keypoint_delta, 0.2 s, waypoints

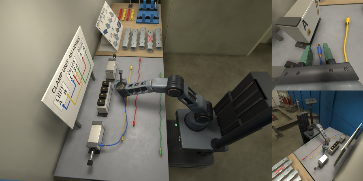R -147 877 698, -27 47 84, 95 1 30, 34. Base. Camera 924, -1 82 57, 100 2 0

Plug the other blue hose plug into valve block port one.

R499506500502500500502500500 B500500500
